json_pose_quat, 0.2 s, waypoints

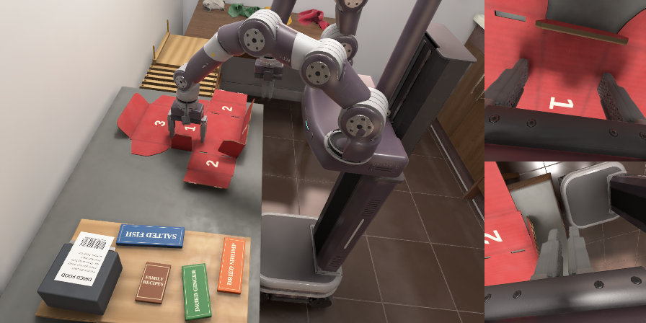R 257 -177 972, -10 0 -99, -99 7 10, 13. L 516 15 895, 0 0 -100, 100 -7 0, 93. Base. Camera 376 850 1636, -5 -71 -71, -99 -5 11
{"right": {"position": [0.257, -0.177, 0.972], "rotation": [0.037, 0.681, -0.730, -0.036], "gripper": 0.013}, "left": {"position": [0.516, 0.015, 0.895], "rotation": [0.002, -0.733, -0.681, -0.002], "gripper": 0.093}, "base": [0.000, 0.000, 0.000]}

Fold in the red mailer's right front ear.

{"right": {"position": [0.268, -0.179, 0.932], "rotation": [0.040, 0.682, -0.730, -0.039]}, "left": {"position": [0.515, 0.015, 0.884], "rotation": [0.005, -0.734, -0.680, 0.001], "gripper": 0.094}}
